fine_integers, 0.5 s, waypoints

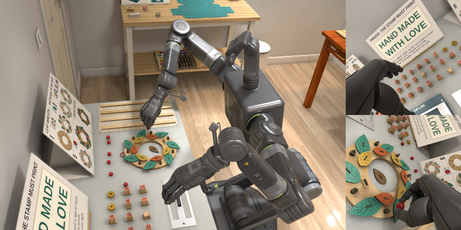R 461 -91 890, 19 -10 -98, 60 80 3, 4, tips 15 34 125, 16 62 126, 7 44 70, -10 41 62, -21 40 56. L 424 480 1109, 2 0 -100, -100 0 -2, 96, tips 15 12 123, 21 -106 124, 4 -106 125, -13 -107 122, -28 -104 102. Base. Camera 597 1098 1898, -16 -77 -62, -98 17 3
46084,-9097,88971,9299,27793,-531,356,1527,3437,12481,1560,6216,12588,674,4370,6954,-964,4115,6233,-2095,4017,5631,42389,48006,110884,-22114,22099,-309,9600,1508,1198,12309,2108,-10567,12423,399,-10621,12529,-1253,-10688,12155,-2813,-10439,10221,0,0,0

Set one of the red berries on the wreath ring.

45365,-9366,87644,9306,27842,-618,0,1578,3948,12387,1621,5730,12471,667,4363,6935,-973,4134,6230,-2064,4021,5628,42470,48044,110843,-22113,22101,-314,9600,1508,1197,12309,2108,-10567,12423,399,-10621,12529,-1252,-10688,12155,-2813,-10439,10221,3,-17,-2
